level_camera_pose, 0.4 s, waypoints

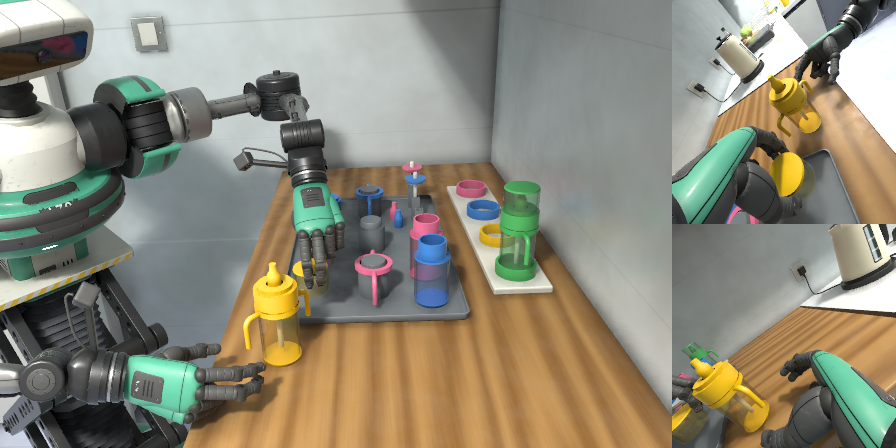R -164 470 614, 62 34 71, 76 0 -65, 74, tips 15 2 124, 24 91 125, 6 92 125, -10 40 66, -21 39 60. L -64 439 806, 1 100 -1, -18 1 98, 49, tips 15 -16 124, 24 -81 126, 6 -80 125, -9 -40 61, -21 -39 55. Base. Camera 516, -2 41 91, 100 5 0
R459617404562534571576500435074t500500500i500500500m500500500r500500500l500500500 L484610451501600499482501598049t500500500i500500500m500500500r500500500l500500500 B500500500

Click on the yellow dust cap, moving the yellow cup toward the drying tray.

L484586450500600499478501598034t501477496i499514499m500511498r500500497l500500497
